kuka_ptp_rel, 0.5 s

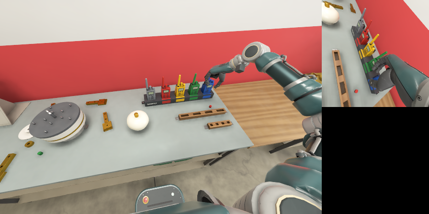R joints 76 72 -67 82 103 -69 -35, 565 -383 988, -1 -2 -100, 75 67 -3, 27, tips 15 26 125, 24 68 125, 6 68 125, -10 40 66, -21 39 59. Torso joints 660. Base. Head -9 50. Camera 128 -18 1377, 63 -10 -77, -16 -99 0

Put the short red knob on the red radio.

PTP_REL {A1 -12.47, A2 -6.04, A3 1.36, A4 -19.65, A5 11.79, A6 -6.06, A7 -41.53}
